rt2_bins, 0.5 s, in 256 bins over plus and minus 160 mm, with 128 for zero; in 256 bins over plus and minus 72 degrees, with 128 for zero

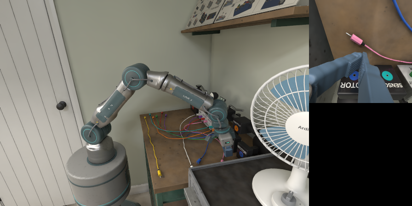R 670 -257 37, 29 2 -96, 24 97 9, 0. Base. Camera 268 -860 568, 11 93 -35, 99 -14 -7

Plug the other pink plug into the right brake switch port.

0 116 132 112 128 128 128 255 128 128 128
